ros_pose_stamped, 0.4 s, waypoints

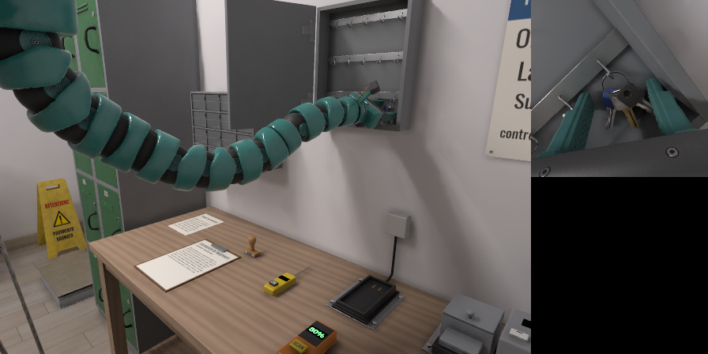R 561 -908 548, 54 -84 0, -74 -48 -47, 55. Camera -449 -550 616, 97 0 -26, 0 -100 0
pose: {position: {x: 0.5613, y: -0.9078, z: 0.5480}, orientation: {x: 0.520, y: -0.479, z: 0.685, w: 0.175}}
gripper: {position: 0.0552}

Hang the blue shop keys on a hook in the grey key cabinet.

pose: {position: {x: 0.5567, y: -0.9014, z: 0.5481}, orientation: {x: 0.519, y: -0.479, z: 0.686, w: 0.175}}
